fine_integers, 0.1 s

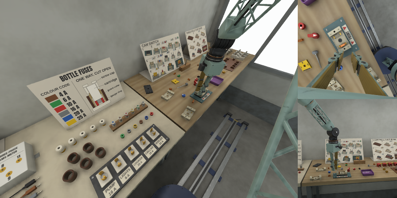R 728 101 83, 1 0 -100, -90 -43 -1, 32. Base. Camera 55 238 602, 65 24 -72, 35 -94 0
72811,10111,8266,-26563,16719,-105,3235,0,0,0

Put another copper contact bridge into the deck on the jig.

70553,11297,7867,-23641,20687,81,3234,13,8,2
